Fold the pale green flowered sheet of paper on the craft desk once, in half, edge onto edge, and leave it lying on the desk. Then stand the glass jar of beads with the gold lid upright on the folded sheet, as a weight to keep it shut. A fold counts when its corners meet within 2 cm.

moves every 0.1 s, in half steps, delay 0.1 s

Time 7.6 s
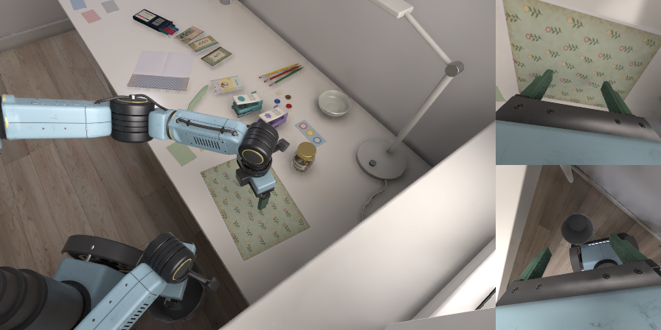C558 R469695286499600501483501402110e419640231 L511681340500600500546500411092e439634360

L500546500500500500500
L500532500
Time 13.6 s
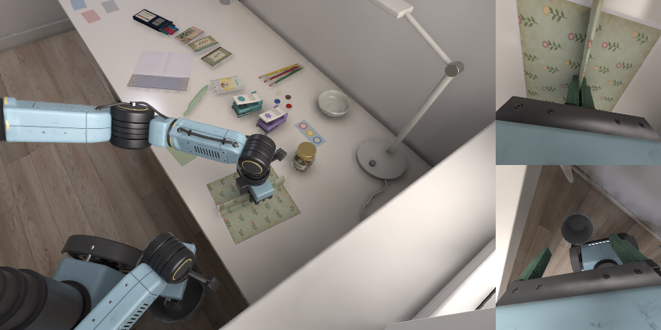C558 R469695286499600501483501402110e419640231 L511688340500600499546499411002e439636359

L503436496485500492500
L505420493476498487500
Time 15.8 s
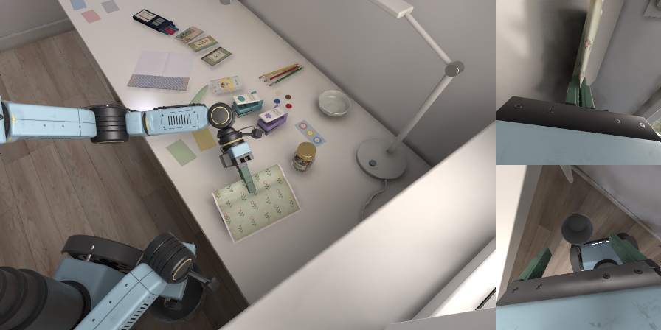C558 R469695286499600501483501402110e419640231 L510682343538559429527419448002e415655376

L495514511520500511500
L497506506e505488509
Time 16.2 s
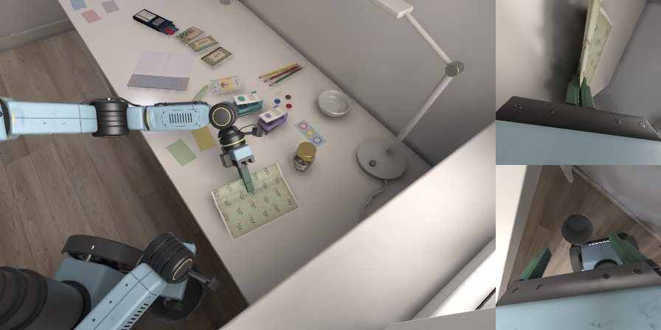C558 R469695286500600501483501402110e419640231 L509684344535567434532426441002e416653378

L500500500
hold
L497496506504502501540
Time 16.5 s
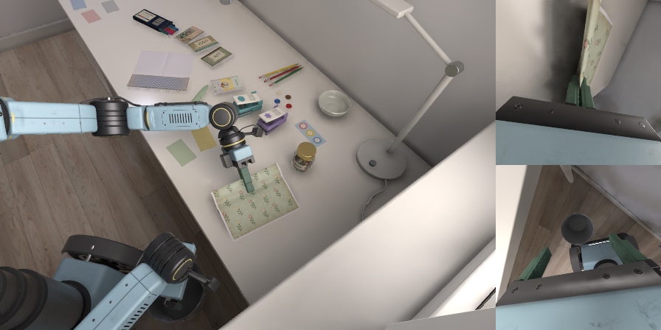C558 R469695286499600501483501402110e419640231 L509684344535567434532426441002e416653378

L490488515511502505540
L484482528517502508540
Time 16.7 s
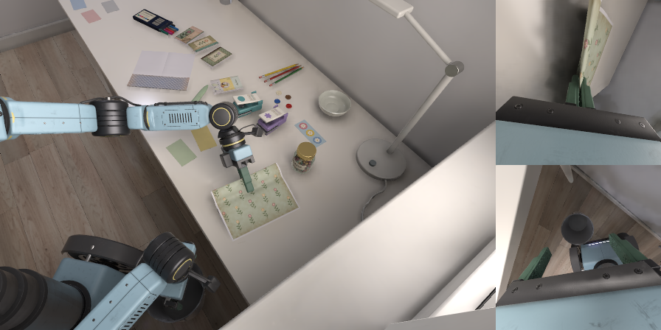C558 R469695286499600501483501402110e419640231 L509683345534569436532427439010e416652379

L478480543522502511540
L476472546524516501540
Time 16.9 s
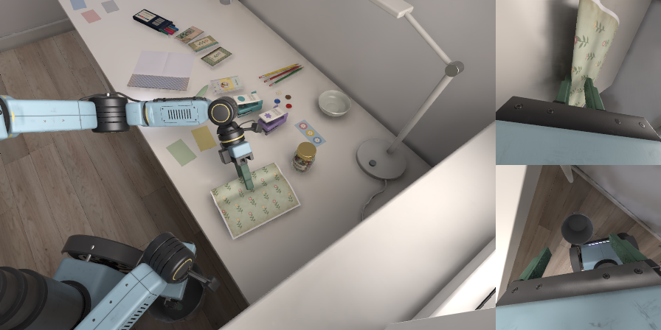C558 R469695286499600501483501402110e419640231 L507681349531574441534433434039e416649382

L481458537527542478540
L487458526527562460540
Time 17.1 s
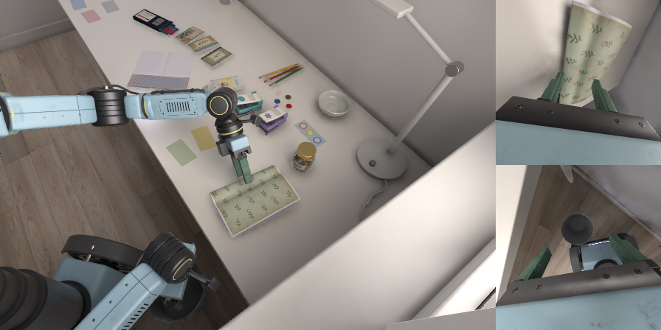C558 R469695286499600501483501402110e419640231 L504678353528579446526439425068e415646385

L494470515526570454535
L499486504526574452500
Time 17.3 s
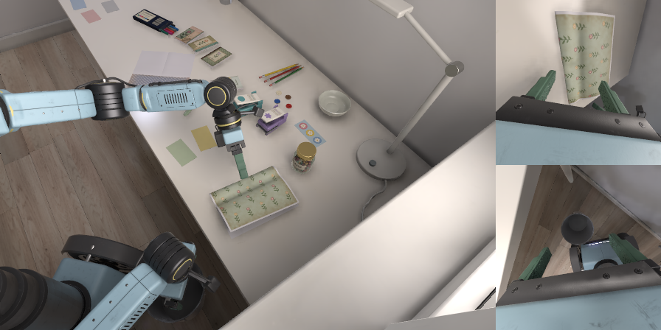C558 R469695286499600501483501402110e419640231 L503673356527580447497446416096e415644387

L502500498525576448500
L503510492523574448500
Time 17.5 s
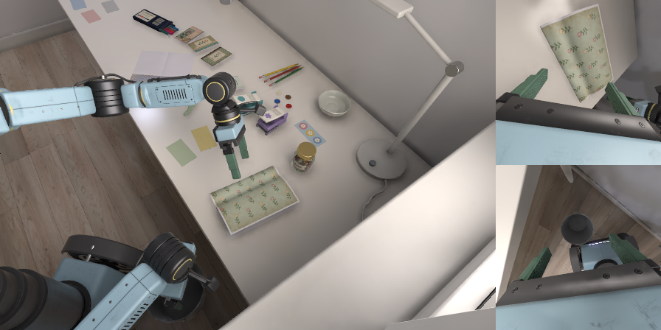C558 R469695286499600501483501402110e419640231 L503672356527581447464458417110e415643388

L505520489523574448500
L506534487520568455500
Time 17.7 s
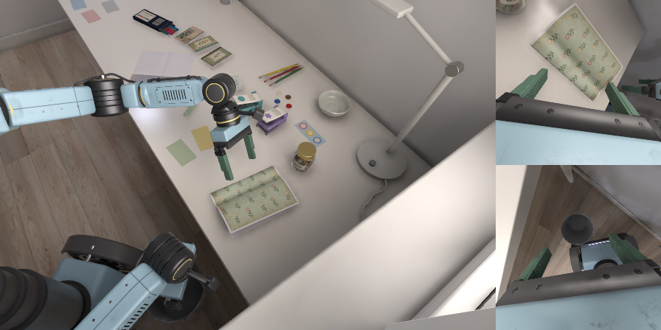C558 R469695286499600501483501402110e419640231 L503674355528580447436474428110e415644388

L506554487517556463500
L506560487511538474500
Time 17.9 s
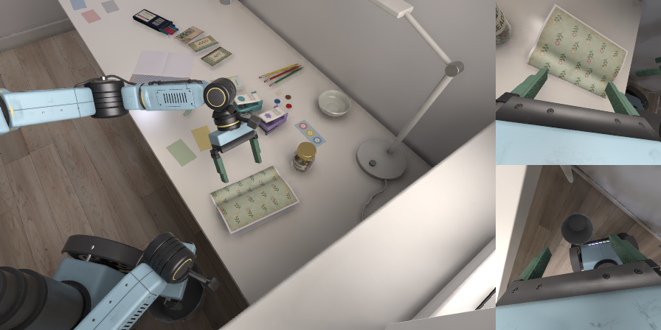C558 R469695286500600501483501402110e419640231 L504678354528579446417491444110e415646386

L503552492504516487500
L501534496
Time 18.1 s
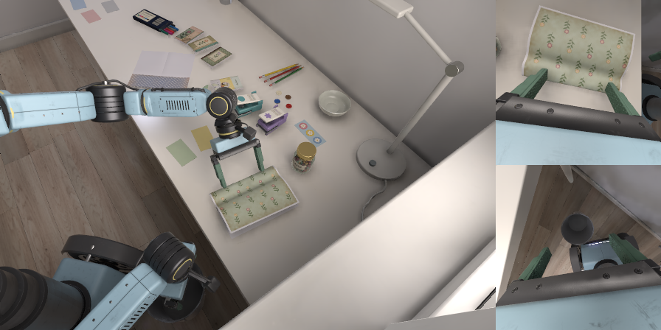C558 R469695286499600501483501402110e419640231 L505684352528579445411499454110e415648384

L500516498
hold
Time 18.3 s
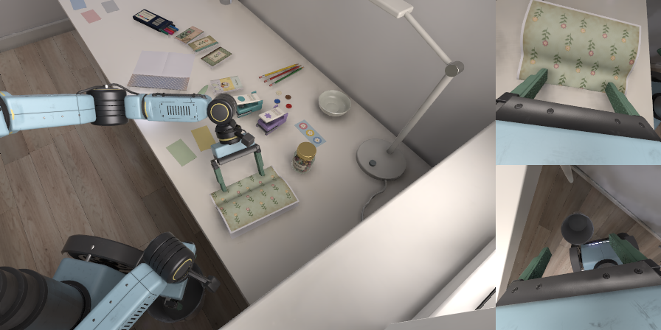C558 R469695286500600501483501402110e419640231 L505687352528579445411500454110e415648384

hold
hold
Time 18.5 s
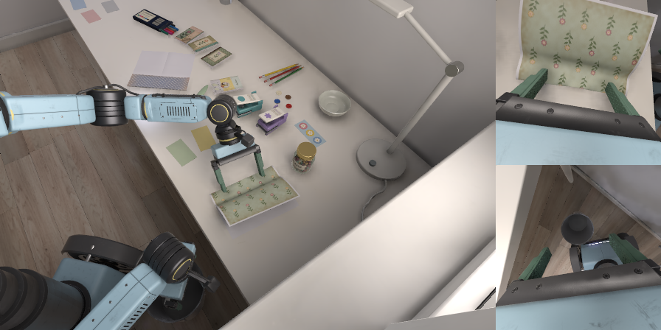C558 R469695286500600501483501402110e419640231 L505687352529578445411500454110e415648384

hold
hold
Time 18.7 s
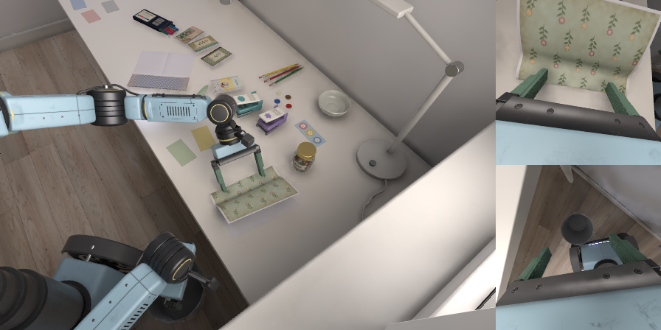C558 R469695286500600501483501402110e419640231 L505687352529578445411500454110e415648384

hold
hold
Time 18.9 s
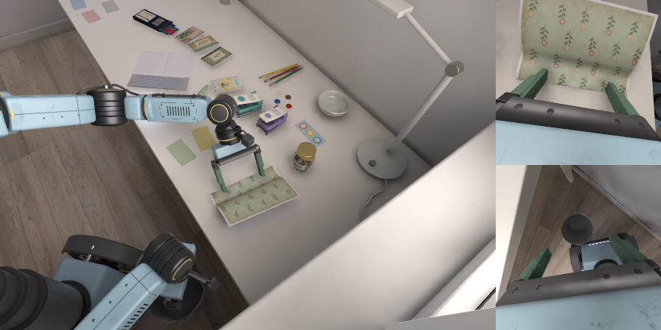C558 R469695286500600501483501402110e419640231 L505687352529578445411500454110e415648384

hold
L499478504
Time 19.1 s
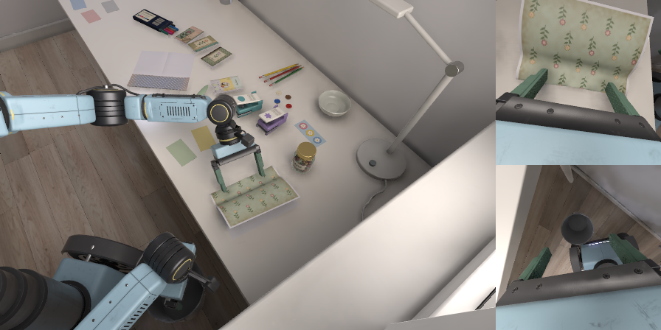C558 R469695286500600501483501402110e419640231 L505687352529578445411500454110e415648384

L501450510500496502500
L520430517500474498500
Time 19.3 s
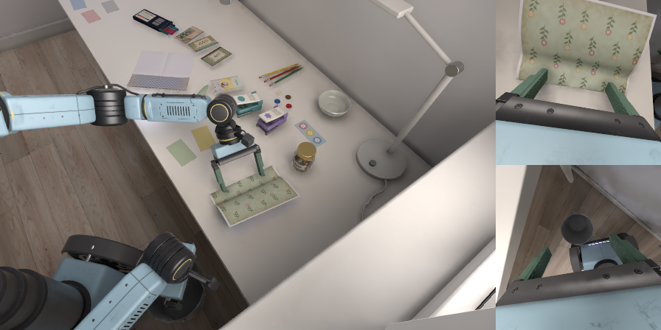C558 R469695286499600501483501402110e419640231 L505684353528579445411500454110e415647385

L541432523499452496500
L558452525497434494500
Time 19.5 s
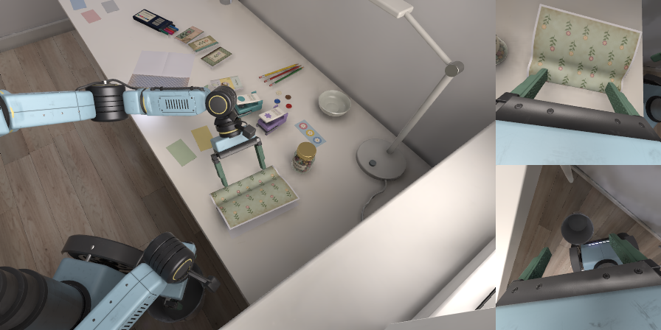C558 R469695286499600501483501402110e419640231 L508676355536578449418501443110e414645387

L568472527497424492500
L568484527497420490500
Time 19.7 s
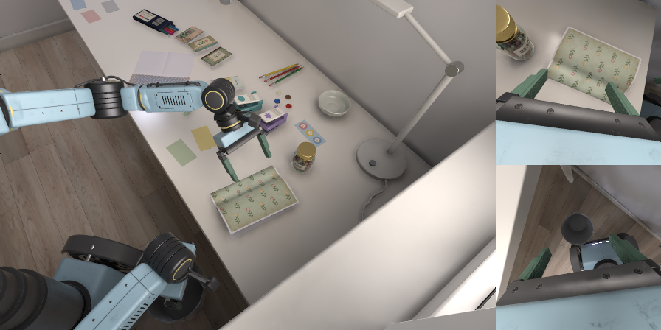C558 R469695286499600501483501402110e419640231 L514672357550577460436502424110e415645386

L568484529497420490500
L566486527497422490500
